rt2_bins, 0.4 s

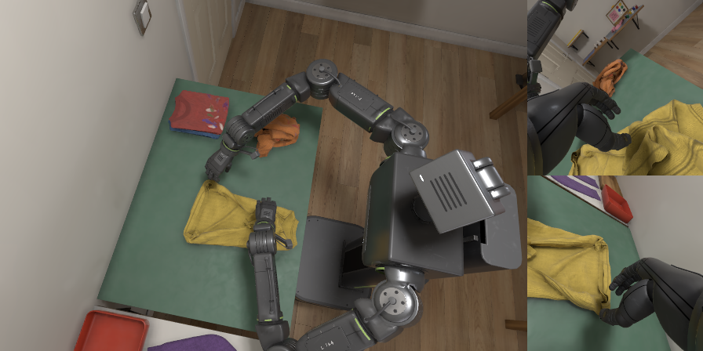R 575 -103 121, 0 0 -100, 57 82 0, 30, tips 13 17 105, 18 60 106, 3 61 105, -11 61 103, -23 63 91. L 390 -7 114, 1 -18 -98, -6 98 -18, 32, tips 13 -17 105, 18 -62 105, 4 -62 105, -11 -62 102, -23 -64 92. Base. Camera 423 269 1155, 1 -36 -93, -98 -20 7

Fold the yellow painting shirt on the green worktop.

0 132 127 124 127 127 131 159 128 128 128 128 128 128 128 128 128 128 128 128 128 128 128 162 162 131 137 129 146 153 128 128 128 128 128 128 128 128 128 128 128 128 128 128 128 128 128 128
